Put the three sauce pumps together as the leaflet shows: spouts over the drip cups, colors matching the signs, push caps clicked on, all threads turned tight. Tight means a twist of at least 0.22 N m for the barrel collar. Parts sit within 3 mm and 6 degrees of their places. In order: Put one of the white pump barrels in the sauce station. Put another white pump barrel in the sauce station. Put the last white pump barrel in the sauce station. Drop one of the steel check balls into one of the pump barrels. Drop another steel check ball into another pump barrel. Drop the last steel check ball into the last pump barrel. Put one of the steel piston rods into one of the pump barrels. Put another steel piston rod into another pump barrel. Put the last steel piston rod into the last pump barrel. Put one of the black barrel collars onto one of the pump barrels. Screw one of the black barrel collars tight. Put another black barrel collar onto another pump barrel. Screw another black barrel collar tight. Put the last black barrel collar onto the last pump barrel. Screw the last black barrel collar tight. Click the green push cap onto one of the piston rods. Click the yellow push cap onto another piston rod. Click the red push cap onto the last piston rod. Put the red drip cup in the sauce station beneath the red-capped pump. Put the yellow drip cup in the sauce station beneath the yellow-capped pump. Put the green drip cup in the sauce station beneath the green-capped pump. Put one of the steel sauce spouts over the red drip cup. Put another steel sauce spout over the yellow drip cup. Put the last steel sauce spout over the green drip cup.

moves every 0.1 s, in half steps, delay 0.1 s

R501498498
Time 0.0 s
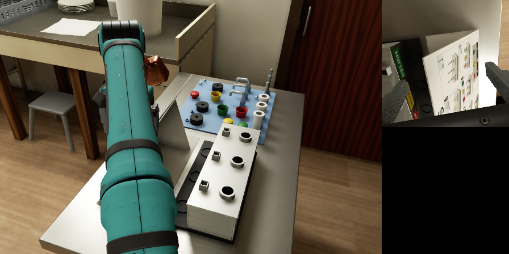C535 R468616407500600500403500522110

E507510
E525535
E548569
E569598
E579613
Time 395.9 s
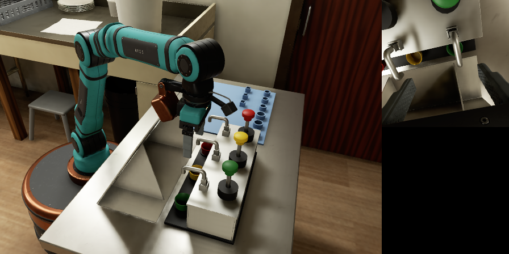C535 R506627412498600501467500406090

hold
hold
hold
hold
hold
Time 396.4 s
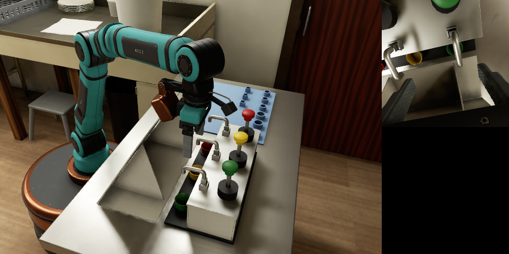C535 R506627412498600501467500406090

done
